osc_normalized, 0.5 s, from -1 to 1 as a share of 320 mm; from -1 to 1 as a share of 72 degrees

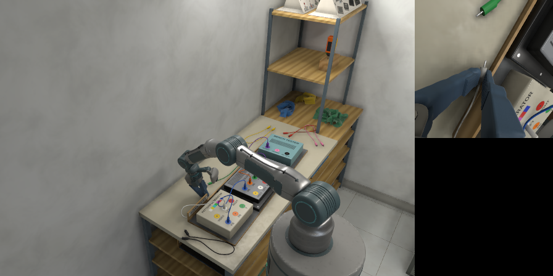R 565 -382 30, -35 -8 -93, -93 6 35, 9. Base. Camera 109 951 1325, 26 -79 -55, -95 -31 -2

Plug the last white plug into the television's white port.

[-0.008, -0.002, 0.151, 0.053, -0.055, -0.051, 0.86, 0.000, 0.000, 0.000]
